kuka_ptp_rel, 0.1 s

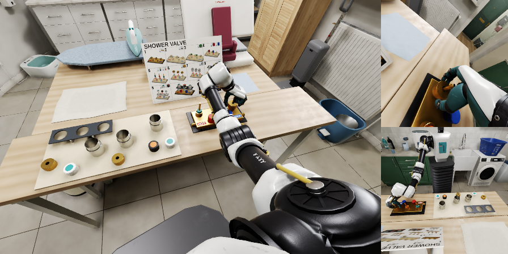R joints 44 22 53 -21 -98 90, 510 -537 61, 0 0 -100, -31 -95 0, 51, tips 16 14 124, 24 80 126, 6 80 126, -10 41 58, -22 41 52. Torso joints 335. Base. Camera 81 -42 630, 54 -32 -78, -48 -88 2

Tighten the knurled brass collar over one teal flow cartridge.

PTP_REL {A1 -4.07, A2 1.91, A3 6.05, A4 4.23, A5 3.49, A6 -8.16}
GRIP(53.3)
SET_thumb({thumb_x -0.2, thumb_y 1.0, thumb_z 0.0})
SET_middle({middle_x 0.0, middle_y -1.3, middle_z -1.0})
SET_ring({ring_x 0.0, ring_y -0.8, ring_z 1.8})
